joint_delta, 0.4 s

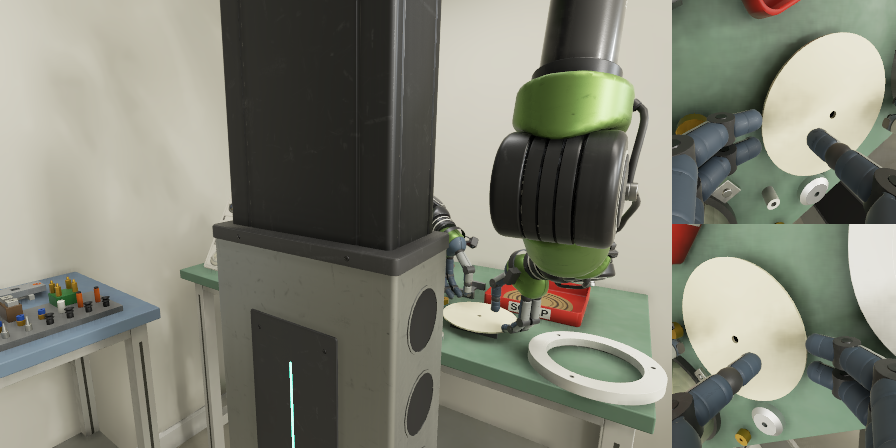R joints 1 -26 99 73 -53 85, 357 -91 55, 25 36 -90, -51 -74 -44, 33, tips 0 -26 145, 12 24 146, -12 24 146. L joints -7 16 55 57 -106 61, 440 30 56, -25 -36 -90, -51 -74 44, 33, tips 0 26 146, 12 -24 146, -12 -24 147. Torso joints 826. Base. Camera -463 -274 409, 79 59 -20, 60 -80 -1

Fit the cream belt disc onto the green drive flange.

R496508474514509479501t500500501i500499500m500500500 L498511463495517478499t500501499i500500500m500500500 B500500500
